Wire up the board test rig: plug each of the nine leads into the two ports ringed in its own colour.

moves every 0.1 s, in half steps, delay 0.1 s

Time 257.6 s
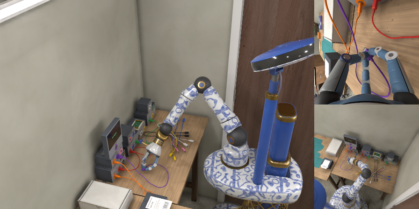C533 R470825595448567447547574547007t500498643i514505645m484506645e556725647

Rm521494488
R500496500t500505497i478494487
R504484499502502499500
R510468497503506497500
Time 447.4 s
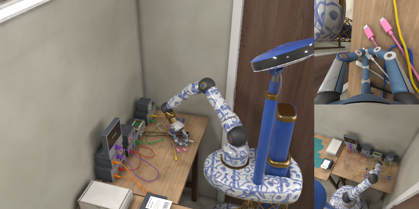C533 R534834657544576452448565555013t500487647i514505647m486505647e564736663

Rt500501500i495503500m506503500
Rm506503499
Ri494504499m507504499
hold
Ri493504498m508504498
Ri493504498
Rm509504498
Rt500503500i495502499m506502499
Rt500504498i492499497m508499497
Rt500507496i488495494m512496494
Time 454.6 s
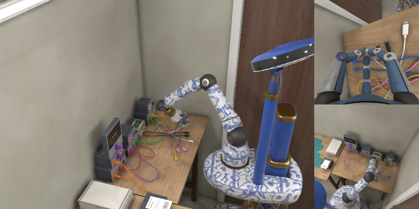C533 R536817688558575532435566463011t500487646i512506647m488507647e565724653

R491498524502460499500i484501492
R488496523500462500500
R488496523500462500500
R486498521500460500500i483500492m518496490
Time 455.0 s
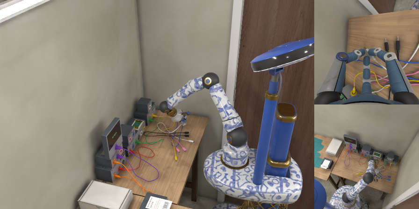C533 R533816693547574547448567447011t500487646i512507647m488507647e568721651

R486498521503460501500
R483496520503460501500m519496490e522486497
R483498518501462502500
R481500519500462500500
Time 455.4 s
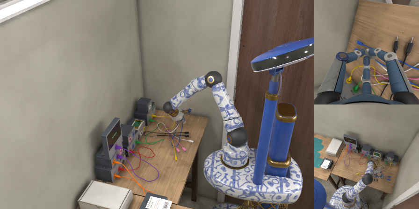C533 R530815698532574559465567435011t500487646i512507647m488507647e572718650

R483498514502468499500i482499492
R492498507503482501500
hold
Rm519496489
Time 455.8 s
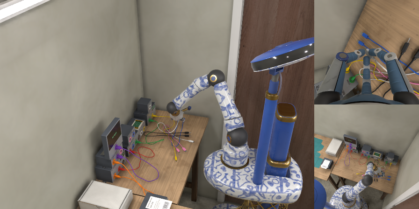C533 R526815701519574565480568429011t500487646i512507647m488507647e575716649

Ri482498492
R501502504
R506510511
R509520522500498500500
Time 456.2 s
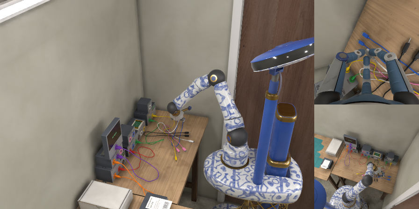C533 R526816701518573565480568429011t500487646i512507647m488507647e575716649

R513528534500496500500i481497491
R515532541500494500500m520496489
R518532545500494500500
R519530546500494500500e513520529
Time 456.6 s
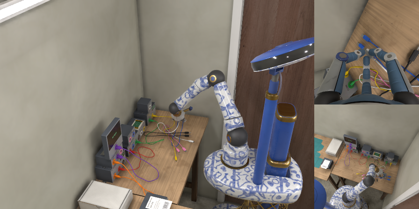C533 R529821708517574566482568429011t500487646i512507647m488506647e575719653

R519526546500494500500
R518520543502494499500
R513514534502494499500
R510508524
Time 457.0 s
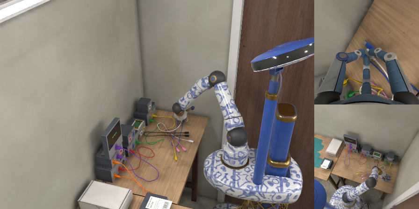C533 R533827717515573566485568428011t500487646i512507647m488506647e577722658

R508506518501498502500i480496491
R504502513
R502500506
R500500500i480496490
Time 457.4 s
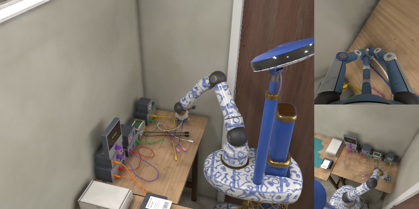C533 R535828721513573567486568428011t500487646i512507647m488506647e579723660

Rm521497488
hold
hold
R503502497502500499500i481497489
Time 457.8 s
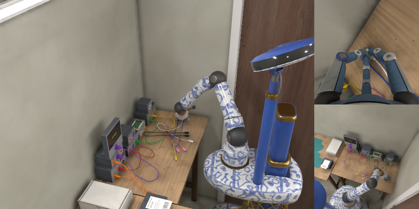C533 R535828721513573567486568428011t500487646i512506647m488506647e579723660

R505504496506500498500m522497488
R503506497508500498500
R503508497510500497500
R503510497512500498500i481499490
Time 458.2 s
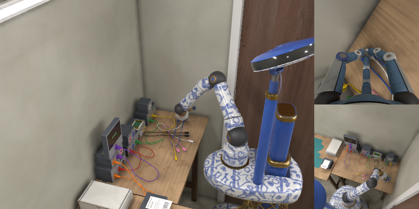C533 R535829721513571569487571430010t500487646i511505646m488506647e578724660

R502510499512500498500i481501491
hold
Ri481503492
R503506501i481504492m523499488
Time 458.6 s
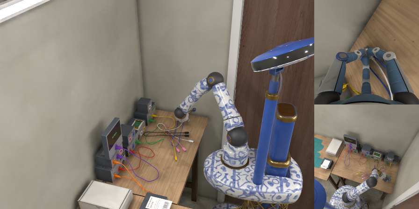C533 R535829721514566574487576436009t500487646i511502645m488505646e575725660

Ri481505493
hold
Ri481506493
Ri481507493m524500488
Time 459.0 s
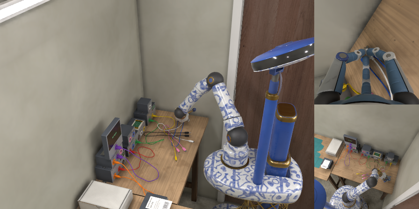C533 R535829721514565574487576436009t500487646i511502645m488505646e575725660

Ri481508493
R503504501
R503500501496500499500i481509493
R503496501i481509493m524501488
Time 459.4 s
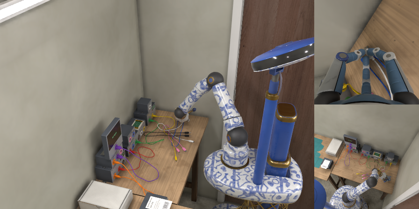C533 R535829721514566574487576436010t500487646i511504646m488505646e575725660

R503494501494500500500m524501488
R502494499
R502498499
Ri480500490
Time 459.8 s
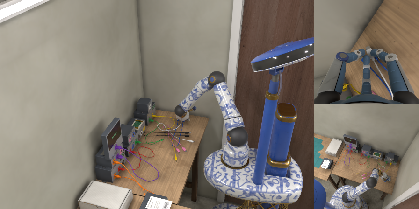C533 R536827721514568572487573433009t500487646i511515648m495503643e577723659

R501502502i491496495m505505499
Ri507493502m485504509
Ri511492504m480504511
R500500500i511492503m481504510
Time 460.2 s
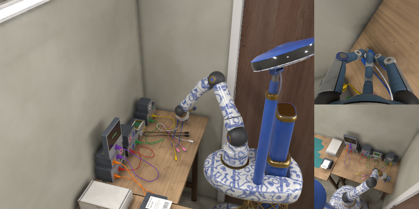C533 R536828721514568572487573433007t500487646i501516644m505503638e577723659

R500498500t500496500i509496501m484506506
R500494500t500492500i511499501m487506503
R499488498496500501500
R498484492489500504500e519488494
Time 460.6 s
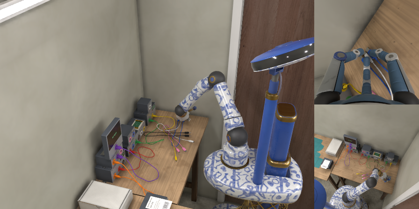C533 R536827721514568572487573433019t500482646i514510646m485509646e577723658

R496482489482500504500m498501500e525486492
R496482487480500502500
R494482489482500504500
R496490493
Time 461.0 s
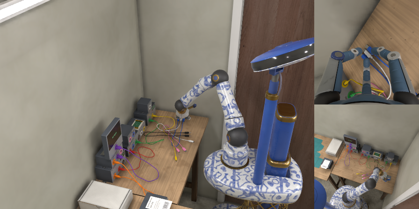C533 R535824718512577563486564425026t500479646i518511647m482510646e581720657

R499496498496500501500
hold
hold
hold
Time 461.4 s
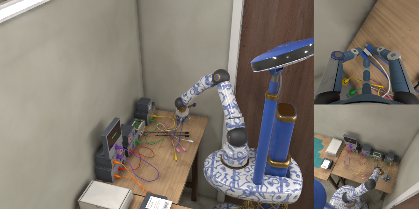C533 R535823717512579561485562423026t500479646i518511647m482510646e582719656

R496506499494500502500t500504500i495497499m504498500
R490512501490500501500t500510500m508495500
R488516502488500502500t500505500i495497500m504498500
R487516500488500502500t500505500i496497500m504497500
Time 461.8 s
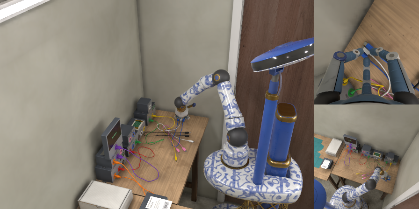C533 R533825718511581557485558420016t500485647i514509646m486508647e583720657

R490516501489500504500t500503500i496498500m503498500
R490516501489500504500t500502499i498499499m503498499
R490516501488500502500t500505498i495497497m506497497
R488514502488500502500t500501499i499499499m502499499
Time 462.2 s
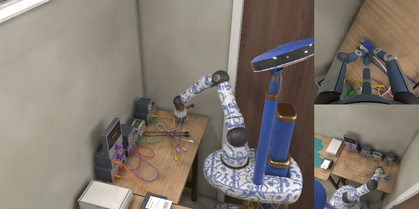C533 R531828717509586550484551415008t500489646i511506646m490506646e583723660

R492516501t500503499i495497498m505497498
R498514501i497498499m503498499
R500514500
R500512500
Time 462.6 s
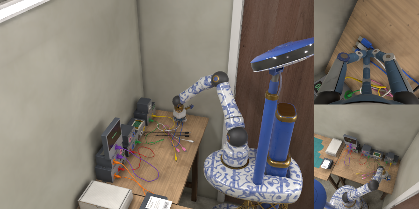C533 R530832718509588546483547413001t500491645i507504645m493504645e582726663

R500510500t500498501i502501501m499501501
R500506500t500501499i498499499m503499499
R500504500t500498502i502501502m497502502
Rt500499501
